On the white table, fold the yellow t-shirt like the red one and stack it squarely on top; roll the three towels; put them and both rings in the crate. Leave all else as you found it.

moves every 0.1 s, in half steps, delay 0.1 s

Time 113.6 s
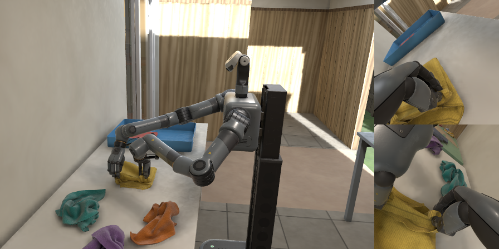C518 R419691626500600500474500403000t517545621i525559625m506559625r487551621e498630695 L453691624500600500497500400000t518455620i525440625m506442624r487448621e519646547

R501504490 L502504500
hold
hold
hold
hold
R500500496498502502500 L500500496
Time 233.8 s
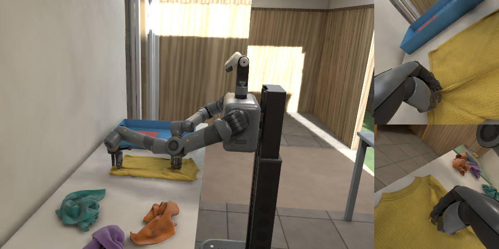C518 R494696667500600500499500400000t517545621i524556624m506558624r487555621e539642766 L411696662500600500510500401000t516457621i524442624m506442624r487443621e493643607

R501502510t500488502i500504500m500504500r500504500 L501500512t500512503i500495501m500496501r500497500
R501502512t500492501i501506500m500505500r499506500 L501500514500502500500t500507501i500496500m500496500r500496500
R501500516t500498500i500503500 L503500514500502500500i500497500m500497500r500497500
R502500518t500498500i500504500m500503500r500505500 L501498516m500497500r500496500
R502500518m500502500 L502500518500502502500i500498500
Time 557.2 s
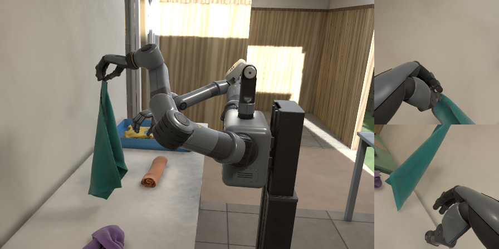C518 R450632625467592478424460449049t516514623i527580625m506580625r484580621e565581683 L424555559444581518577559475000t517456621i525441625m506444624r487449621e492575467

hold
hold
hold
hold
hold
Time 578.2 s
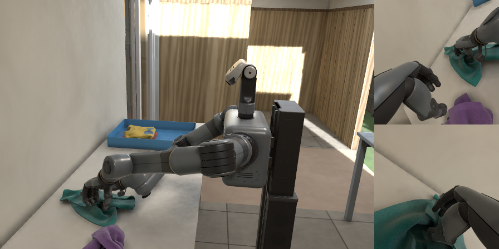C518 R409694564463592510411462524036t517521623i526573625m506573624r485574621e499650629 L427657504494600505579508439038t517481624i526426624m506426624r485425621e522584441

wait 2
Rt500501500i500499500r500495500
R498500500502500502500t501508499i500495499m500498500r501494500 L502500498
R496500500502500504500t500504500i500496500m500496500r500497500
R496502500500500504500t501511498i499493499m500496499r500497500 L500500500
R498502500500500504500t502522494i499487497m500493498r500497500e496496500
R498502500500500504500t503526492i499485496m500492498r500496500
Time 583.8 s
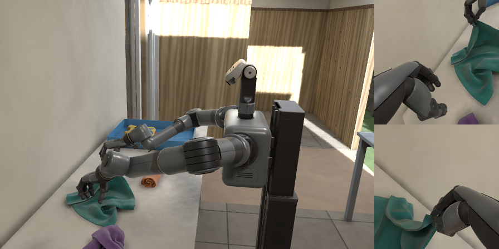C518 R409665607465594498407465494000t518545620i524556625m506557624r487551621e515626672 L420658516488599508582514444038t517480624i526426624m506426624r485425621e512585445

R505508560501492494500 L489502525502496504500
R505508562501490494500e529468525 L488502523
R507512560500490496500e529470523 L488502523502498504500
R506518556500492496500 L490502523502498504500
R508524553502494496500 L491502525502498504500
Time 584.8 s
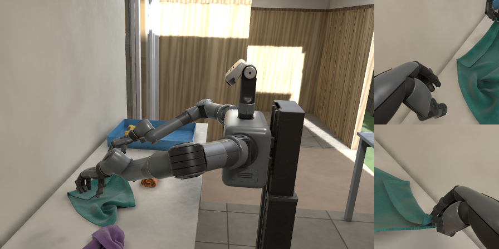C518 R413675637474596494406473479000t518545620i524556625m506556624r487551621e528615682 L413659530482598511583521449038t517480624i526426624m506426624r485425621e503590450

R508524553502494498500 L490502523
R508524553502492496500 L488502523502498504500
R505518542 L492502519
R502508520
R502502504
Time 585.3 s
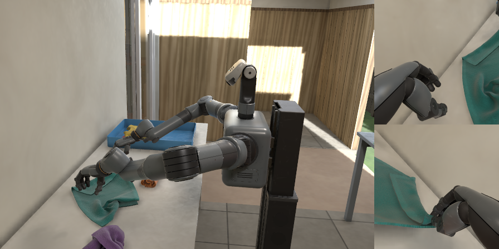C518 R415681650477597493407476474000t518545620i524556625m506556624r487551621e531611683 L411660536479597512584524451038t517480624i526426624m506426624r485425621e499594452

hold
L500500500
hold
hold
R500500500500498500500
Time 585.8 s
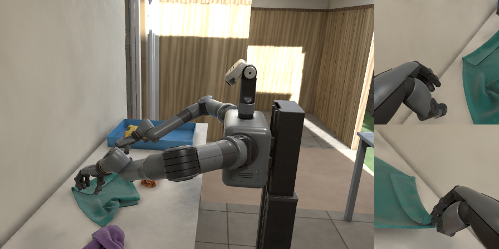C518 R415681650477597493407476474000t518545620i524556625m506556624r487551621e531611683 L411660535479597512584524451038t517480624i526426624m506426624r485425621e499594452

R500500502
R496502517500502500500
R491508531e492488497
R488510540500502502500
R488508540500502502500
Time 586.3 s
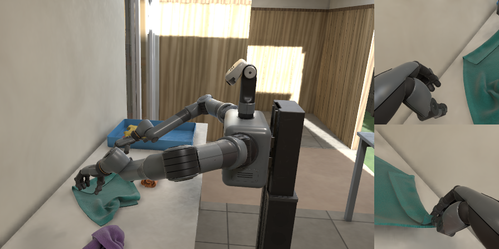C518 R414682654476597493407475474000t518545620i524556625m506556624r487551621e530610683 L411660535479597512584524451038t517480624i526426624m506426624r485425621e499594452

R490510539500504502500
R490508541500504502500
R490508541500504502500
R488508540
R488510540498504500500
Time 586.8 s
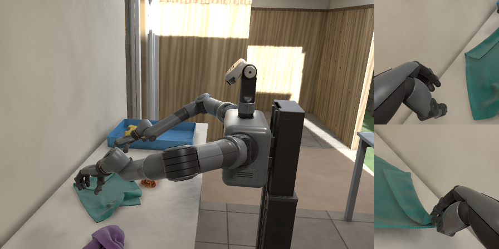C518 R411685665474597494406474477000t518545620i524556625m506556624r487551621e527608682 L411660536479597512584524451038t517480624i526426624m506426624r485425621e499594452

R488508542500504502500
R488508542
R490508539500502500500
R494506523
hold
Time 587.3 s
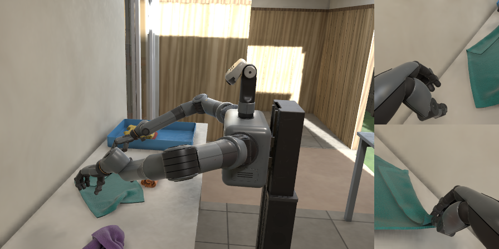C518 R408687675473596494406473480000t518545620i524556625m506556624r487551621e523608680 L411660535479597512584524451038t517480624i526426624m506426624r485425621e499594452

hold
hold
hold
hold
Rt503521489i499483492m500492496r500502501
Rt501506497i500494496m500499498r499507501
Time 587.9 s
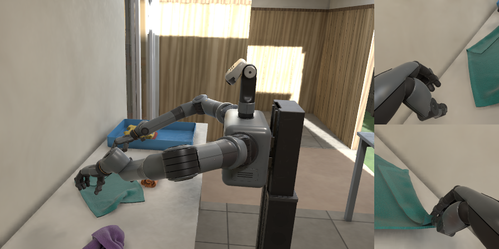C518 R408687675474596494406473479000t518545620i524556625m506556624r487551621e523609680 L411660536479597512584524451038t517480624i526426624m506426624r485425621e499594452

Rt499489502i501506499m500507500r499511500
Rt499482503i501509500m500509500r499514500
Rt499480504i501509501m500509501r499509500
Rt500488502i501506501m500505501
Rt500497500i500502500m500501500
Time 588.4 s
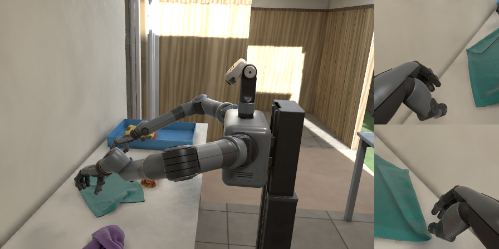C518 R408687675474596494406473479022t517528623i525566625m506566624r486566621e523609680 L411660536479597512584524451038t517480624i526426624m506426624r485425621e499594452

Rt500501500i500499500
R504488496500502500500t500497500i500503500m500503500r500504500 L500502500
R509470489500506498500e513468505 L500504504500502498500
R514456482500510496500t500495500i501505500m500505500r499506500e523474512 L501504506498504498500
R518454478500510496500t500495500i500505500m500505500r499505500 L500504504498504498500
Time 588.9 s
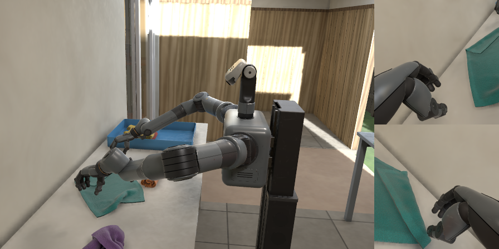C518 R409683674474597495405474482029t517524624i526569625m506569625r485569621e524606680 L411660536480597512584523450038t517480624i526426624m506426624r485425621e498594453

R524466463499510494500 L501506508498506498500e493490509
R531484436499512494500r500502500e536522516 L502514514498508498500
R537496415499516494500e532532515 L502520518498508496500
R540498409501518494500 L502524518498508496500
R540496405499516494500 L502522518498510496500
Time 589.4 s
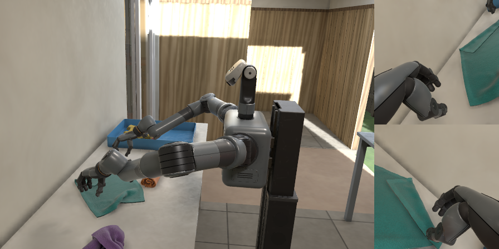C518 R417677659479598498402479494037t517520624i526574625m506574625r485574621e534608684 L411664539483598511581520445038t517480624i526426624m506426624r485425621e496593455

R540498403499516494500 L504526518498510496500
R540498403499516494500 L502522520498508496500
R542500405499516494500 L502522520498508496500
R542500405499518494500 L500522520498510496500
R540500407499518492500e466518486 L502522518498510496500
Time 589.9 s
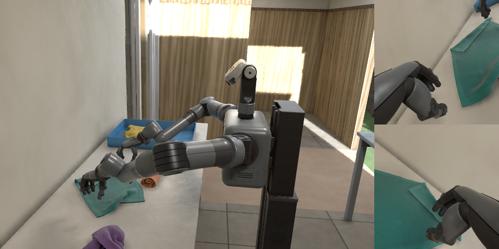C518 R428676633484599501402484510037t517520624i526574625m506574625r485574621e533613684 L412670544488599510576516438038t517480624i526426624m506426624r485425621e491593460

R540500405499516492500e455518479 L502522518498510496500
R542498405499516492500 L502522518498508498500
R539506413499516494500 L502524520496508498500
R530518428499516494500 L502524520496508496500
R524530441499516494500 L502526522498506496500
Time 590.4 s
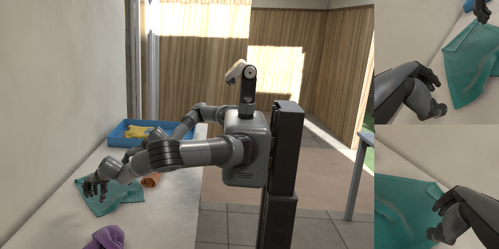C518 R439677609490599502404489525037t517520624i526574625m506574625r485574621e522620678 L413677549491599508571512431038t517480624i526426624m506426624r485425621e487594465

R522534445500516496500 L502526522498506496500
R524534445500516496500 L504526522496506496500
R524532445500516496500e465534458 L502524520496504498500
R524532445498516496500e463524456 L502528520496506498500
R522532445498516498500e465522454 L502528520498506496500
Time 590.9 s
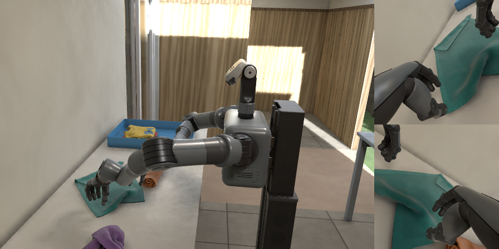C518 R446685594494600503409493540037t517520624i526574625m506574625r485574621e511630667 L413684555495600505568507427038t517480624i526426624m506426624r485425621e482596472

R519526456500512498500 L502520516498504496500
R512514477500506498500 L501510508
hold
hold
hold
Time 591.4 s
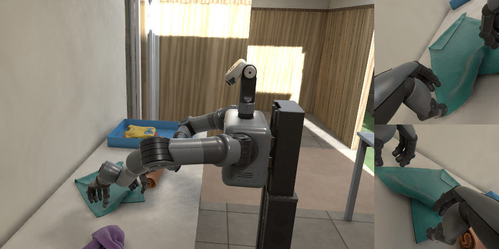C518 R449690587495600502412495547037t517520624i526574625m506574625r485574621e506635659 L414688558497600504566505425038t517480624i526426624m506426624r485425621e480597476

R498514500 L500514502
R498526500 L500528504
R500532500 L500536504
R500530500 L500534504
R500524500 L500526502
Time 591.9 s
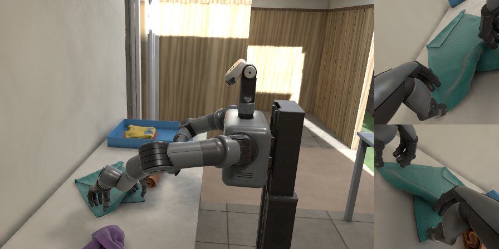C518 R449695587495600502412495547037t517520624i526574625m506574625r485574621e507637659 L414694559497600504566505425038t517480624i526426624m506426624r485425621e479601477

R502518500 L500518500
R502516500 L500516500
R500514500 L500514500
Rt500499500 L500510500
R500510502
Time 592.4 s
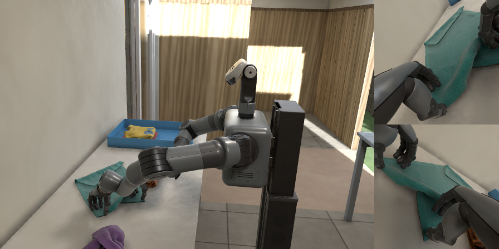C518 R449699586495600502412495546037t516520623i526574625m506574625r485574621e507639658 L414698559497600504566505425038t517480624i526426624m506426624r485425621e479606477

hold
Rt500501500i500498500m500498500r500498500 Lt500498500i500502500m500502500r500502500
Rt501505500i500497500r501494500 Lt501495499m500501500r500506500
R498508502t501512498i499493499m500496499 L498506500t501487497i500506499m500503499
Rt502518497i499491498m500495499r500496500 Lt502479495i499511498m500506499
Rt501513498r500497500 Lt501484496i499509498r500502500
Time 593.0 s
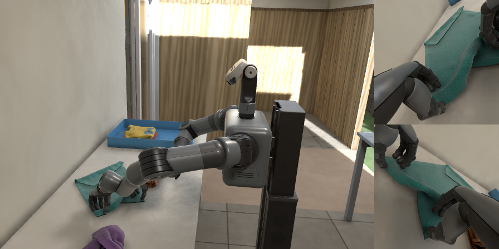C518 R449699586495600502412495546027t517527622i526569624m506571624r485569621e507639658 L414698559496600504566505425027t517472622i526430624m506428624r485431621e479606477

Rt500504500i500497500r500496500 Lt501494499i500505499r500503500
Rt500497501i500500501r500496500 Lt500502501i500502500m500502500r500504500
Rm500499501r500497500 Lt500504502i500501501
Rt499494502i500502501m500500501r500500499 Lt499505502i500500501m500500501r500501500
Rt499491502i500504501m500501501r500504500 L500504500t499508502i500497501m500498501r500497500
Rt499490502i500505500m500502500r499506500 Lt499510502i500496501m500497501r500495500
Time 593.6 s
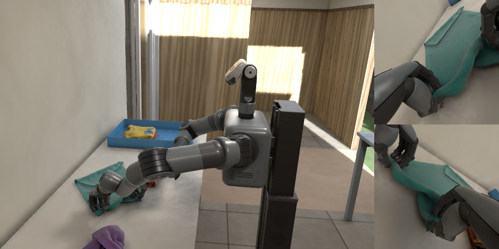C518 R449699587495600502412494546015t518535621i525564624m506568624r486564621e507639658 L414698559496600504566506425015t518466621i525435624m506433623r486435621e478607477

Rt499490501i500505500 Lt500509502i500495501
R498506502t500490501m500502500 Lt500507501m500497501
Rt500495502i500500501m500499501r500499500 Lt500501501i500499501m500498501r500502500
Rt500502501i500498500m500499500r500495500 Lt500501500m500501500r500502500
Rt501510498i500494499m500497499 Lt500497500i500501500m500501500r500505500
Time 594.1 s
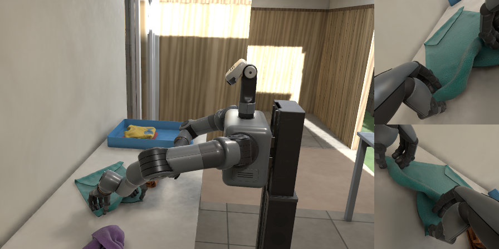C518 R448699587495600502412494546026t517527622i526570624m506569624r485569621e507639658 L414698559496600504566506425028t517475623i526431625m506431624r485431621e478606477

Rt501516496i499491498m500495499r500496500 L498506498t500492499i500504499m500502500r500505500
Rt501515496m500496499 Lt501488497i500506498m500503499
Rt501511497i500494498m500496499r500498500 L498506500t501483495i499510497m500505499
R498504500t500503499i500497499r500497500 Lt501486496i499509498m500505499r500502500
Rt500503500i500496500m500497500r500497500e496494500 Lt502482493i499512496m500506498
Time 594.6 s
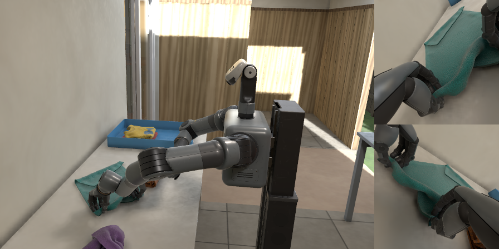C518 R448699587495600502412495546003t518543619i525561623m506564623r486564621e507639658 L413698559496600504566506425013t517464621i525436624m506434623r486437621e478607478

Rt500502500i500497500 L500504498t503482493i499513496m500505499r500502500
Rr500498500 Lt503487495i499509497m500504499r500502500
Rt500500501m500498500r500497500 Lt502492497i499507498m500503500r500502500
Lt502491497i499508498m500504500r500502500
R498504502 L500504500r500502500
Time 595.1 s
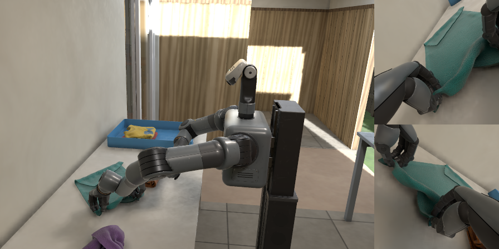C518 R448699587495600502412494546001t518543620i525560623m506561623r486559621e507638658 L413698560496600504566505425003t517458620i525440623m506438623r486440621e478607478

Rt500503499i500496499m500498500r500498500 L498504500t502487495i499510497m500505499r500502500
Rt501510496i499492498m500496499 L498504500t503482492i499513496m500507498r500502500
L498504500
Lt503482493
R498504502t503516493i499488496m500496499r500499500 Lt504477489i499515494m500508497r500501500
Rm500496499 Lt504476488i499516493m500509496r500502500
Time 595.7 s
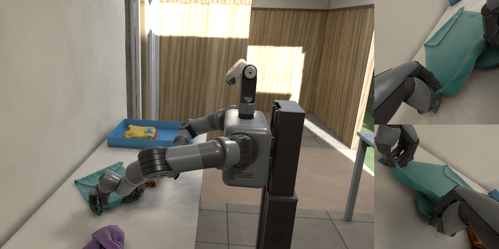C518 R448699587495600502412494546000t517545620i525559624m506558623r487557621e507638658 L413698560496600504566505425002t517459621i525441624m506439624r486443621e478606478

Rt504520490i499485494m500494498r500499500 L498506500t504475488i499517493
R498504500t504517491i499486494m500494498r500498500 L498504502
Rt504517491i499485494m500494498
Rm500494498r500498500 Li499518493
Rt505517491
Ri499484493m500494497r500498500 Lm500510496
Rm500493497 Lt504475487r500501500
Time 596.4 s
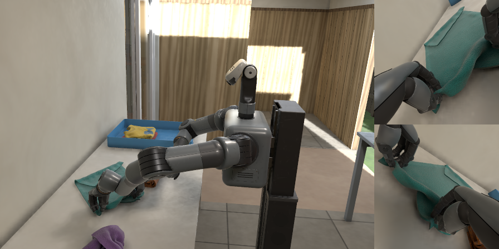C518 R448699587495600502412494546000t516552618i524556623m506555623r487553621e507638658 L413698560496600504566505425002t517458621i525441624m506439624r487444621e478606479

Rt505517490
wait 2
R498496502 L500496496500500500500
R496486504500496500500 L501488492500498500500
R496480502 L501482492500496500500e505486489
R498478500500496502500 L503478492500496502500e505482489
R498478502500494502500i499483493 L503478490e507486487
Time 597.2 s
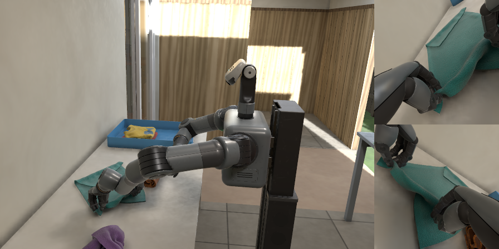C518 R447696588495600502411494545000t516552618i524556624m506554623r487553621e507637659 L413695559496600504567506426002t517458621i525441624m506439624r487445621e479605477

R496478504t501488505i500501501m500501501r500498500 L503480492502496500500e507490487
R496480502502496500500t501490506i500498501m500498502r500497500 L501480492e508490485
R496480500502496500500t500491505i500496501r500499500 L501480492500498500500e508488485
R498488500i499494500m500497501 L503488494e505492491
R500494500t500503499i500496498m500498499 L502494500e502494498
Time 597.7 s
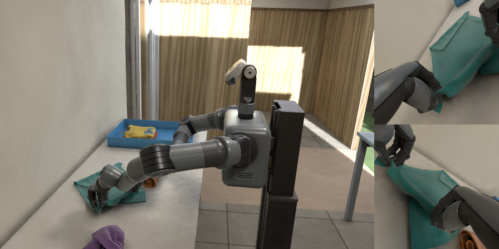C518 R446692588494600503409493541000t517544623i524556625m506554625r487550621e507634661 L413690557495600505569507428002t517458621i525441624m506439624r487445621e481602473

Rt500503499i500497498m500498499
Ri500498499
Rt501503499i500496499m500498499
hold
hold
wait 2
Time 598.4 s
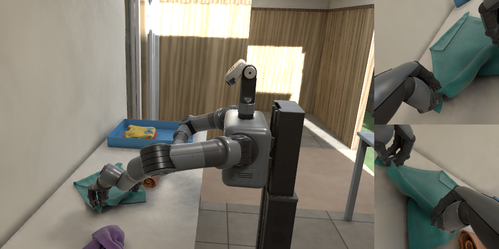C518 R446691588494600503409493541000t517543623i524554625m506552625r487551621e507633661 L413690557495600505569507428002t517458621i525441624m506439624r487445621e481601473

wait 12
Rt500503499i500497499
hold
hold
R501498494500508500500t500502499i500498499r500501500 L500500486
R501498488500516500500t500499500i500499500m500500499r500502500 L499500474
R500498484500520500500t500491500i501506500m500507500r499508500 L498500466500502500500
R500498486500520500500t500495500i500502500m500503500r500504500 L498500466
R500498486500520498500t500492500i501506499m500507500r499507500 L498500466500502500500
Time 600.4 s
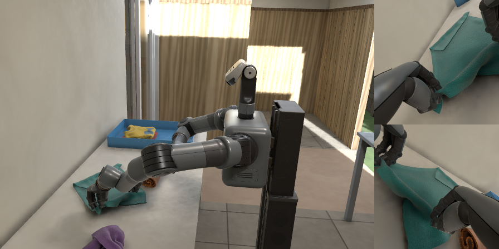C518 R446691586494600503413493549000t516541623i524555625m506553624r487554621e505636657 L413690552495600505569507428002t517458621i525441624m506439624r487445621e482600471

R501498488498520498500t500497500i500502500m500503500r500503500 L500500468
R502498486498520500500t500492500i501507500m500508500r499507500 L500500468
R502500486500520500500t500497500i500502500m500503500r500503500 L500500468500502500500
R500498486500520500500t500493500i501507500m500507500r499507500 L500500468
R501498488500520500500t500498500i500502500m500502500r500502500 L498500468
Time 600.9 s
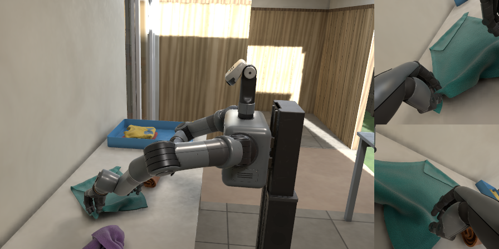C518 R447690583496600503424495565015t516531623i525562625m506562624r486563621e502640650 L413690543495600505568507427002t517458621i525441624m506439624r487445621e484597468

R500498486500520500500t500493500i501507500m500507500r499507500e487506471 L498500468500502500500
R501498488500518500500t501489500i501511500m500511500r499511500 L499500472
R501498492500512500500t501485500i501514500m500514500r499511500 L500500482
Rt500489500r499510500
hold
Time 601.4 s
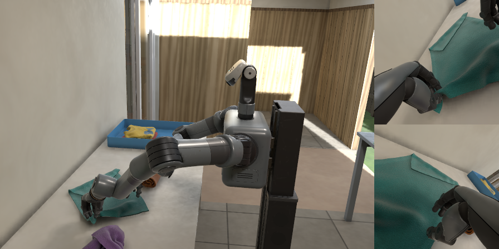C518 R447690579496600504436495576039t517519623i526575625m506575624r485575621e499642643 L413690536495600505567507426002t517458621i525441624m506439624r487445621e486594466

hold
L500500500
hold
hold
hold
R503502488 L500494502500504500500
